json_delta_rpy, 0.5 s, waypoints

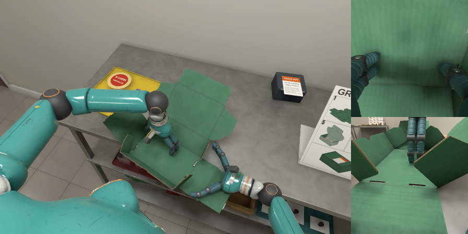R 397 -120 883, 13 98 -14, 99 -13 5, 126, tips 0 -100 126, 12 101 130, -12 101 130. L 443 51 879, 0 -1 -100, 26 97 -1, 91, tips 0 55 146, 12 -52 147, -12 -55 147. Base. Camera 25 -158 1633, 58 21 -79, 34 -94 0

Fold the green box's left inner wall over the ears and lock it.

{"right": {"position": {"x": -6.1, "y": 32.8, "z": 5.1}, "rotation": {"roll": 0.0, "pitch": -0.6, "yaw": 2.1}, "thumb": {"thumb_x": 0.0, "thumb_y": -1.0, "thumb_z": -0.8}, "index": {"index_x": 0.0, "index_y": 1.1, "index_z": -1.2}, "middle": {"middle_x": 0.0, "middle_y": 1.3, "middle_z": -0.9}}, "left": {"position": {"x": 0.0, "y": 0.5, "z": -15.4}, "grip": 0.71, "thumb": {"thumb_x": 0.0, "thumb_y": -3.2, "thumb_z": 1.0}, "index": {"index_x": 0.0, "index_y": -7.0, "index_z": 0.0}, "middle": {"middle_x": 0.0, "middle_y": 2.9, "middle_z": -0.1}}, "base": {"forward": 0.0, "left": -0.2, "turn_left": 0.0}}
